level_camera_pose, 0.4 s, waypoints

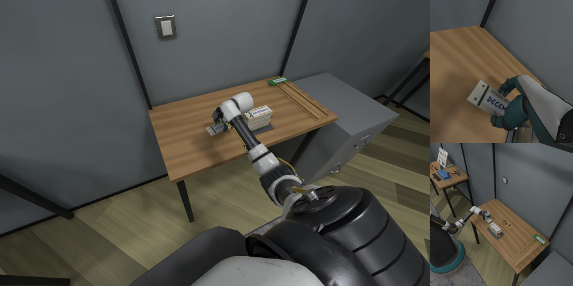R 39 591 605, 0 100 0, -50 0 86, 52, tips 15 13 124, 24 80 125, 6 80 125, -10 41 57, -22 42 52. Base. Head -34 49. Camera 662, 1 77 64, 100 -1 0
R510648401500600500450500586052t500500500i500500500m500500500r500500500l500500500 B500500500 E500500

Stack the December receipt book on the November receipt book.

R522628404501600501448500585037t501508499i499496500m500496499r500502499l501499500 B500501500
